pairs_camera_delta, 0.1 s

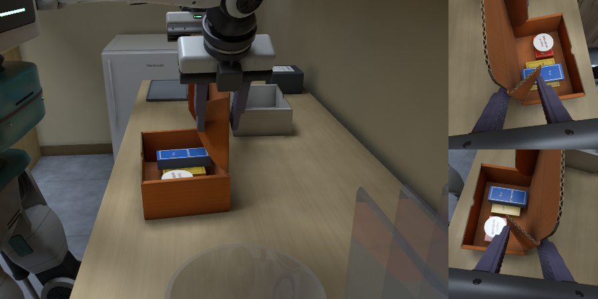R -11 -47 675, -9 56 83, 99 -7 16, 46. L -44 -121 836, 9 99 -13, -99 7 -15, 46. Base. Camera 401, 0 -91 -41

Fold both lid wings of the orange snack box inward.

R: position x=-1 y=+6 z=-13 rotation rx=+0.0 ry=+0.0 rz=+0.1 | L: position x=-5 y=-5 z=+11 | base forward=+0 left=+0 turn_left=+0.0
